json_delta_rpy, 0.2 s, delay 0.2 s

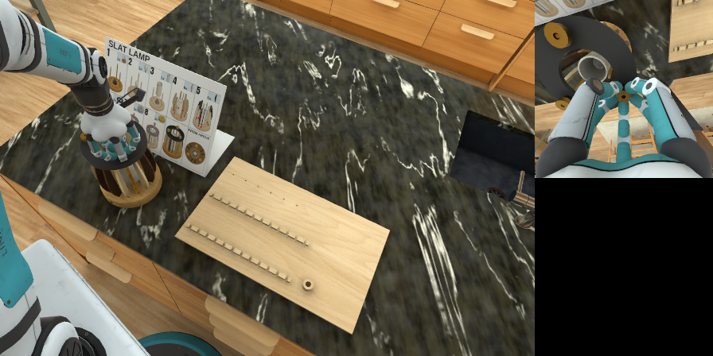R 400 382 237, 0 0 -100, -80 -60 1, 19, tips 0 -17 147, 16 -5 146, 10 14 147, -11 15 147, -17 -5 147. Base. Camera 205 -214 954, 45 32 -83, 66 -75 7

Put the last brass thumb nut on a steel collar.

{"arm": {"position": {"x": 0.8, "y": 0.1, "z": -1.6}, "rotation": {"roll": 0.0, "pitch": 0.0, "yaw": -11.0}, "grip": 0.03}}
